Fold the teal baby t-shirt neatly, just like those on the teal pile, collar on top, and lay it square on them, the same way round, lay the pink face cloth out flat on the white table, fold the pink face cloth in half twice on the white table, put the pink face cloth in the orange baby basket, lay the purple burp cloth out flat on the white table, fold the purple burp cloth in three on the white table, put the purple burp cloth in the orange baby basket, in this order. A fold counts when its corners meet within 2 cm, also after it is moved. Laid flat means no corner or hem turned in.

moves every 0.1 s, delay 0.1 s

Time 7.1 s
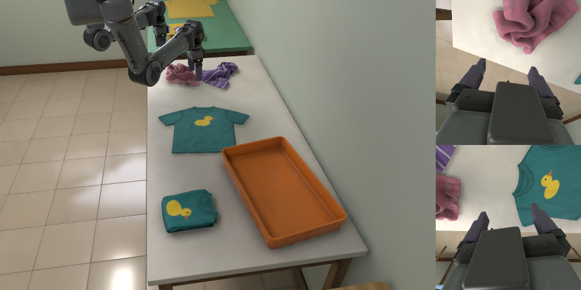C539 R474694617500600500537500407094e434647536 L425694691500600500537500407094e368651622

R510503496500502500460 L504501484500501500460
R512503495500503500500 L505502480
R513503495500503500500 L506502478500501500460
R515503495500504500463 L507502476500501500466
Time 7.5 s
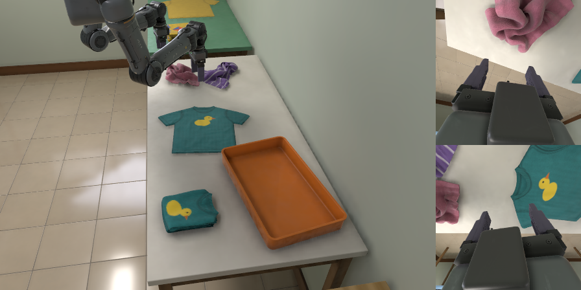C539 R478694616500600500534500406078e435647536 L427695685500600500536500407076e365650620

R517504494500504500500 L508502473
R520505493500504500500 L510503469500501500500
R522506493500505499500 L511504465500502500500
R523508492500506499500 L512505461499502500500
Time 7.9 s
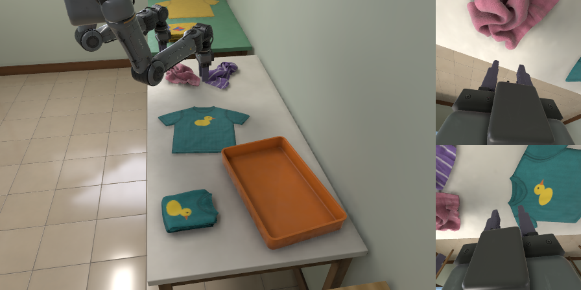C539 R485696613499600500529500404041e438646537 L430696672500600501535501406042e359649618

R524508491500507500500 L513506458499502499500
R524509490500508500500 L515507456500502499500
R522511490500508500500 L516509454500502500500
R521512491500508500500 L516510454499503500500
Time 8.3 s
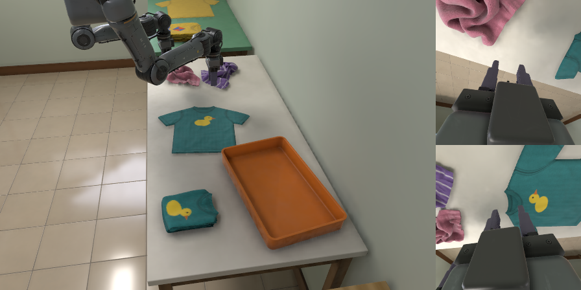C539 R496700609500600500518500402041e442645537 L436698654500600501532500405042e352647621

R518512491500508500500 L517511454499503500500
R514513491500508499500 L517511455500503500500
R510514492500507499500 L517512458
R507514492500506500500 L517513460499502499500
